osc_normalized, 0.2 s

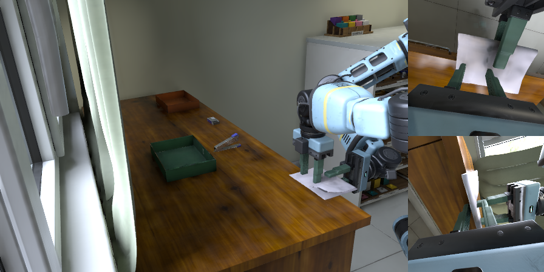R 455 47 3, 89 45 0, 0 0 100, 26. L 503 31 13, -1 0 -100, -42 91 0, 45. Base. Camera 724 878 492, 7 -92 -38, -100 -5 -6

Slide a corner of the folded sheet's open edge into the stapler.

[0.030, -0.007, 0.001, 0.000, 0.000, 0.000, 0.53, 0.000, 0.000, 0.000, 0.000, 0.000, 0.000, 0.19, 0.000, 0.000, 0.000]
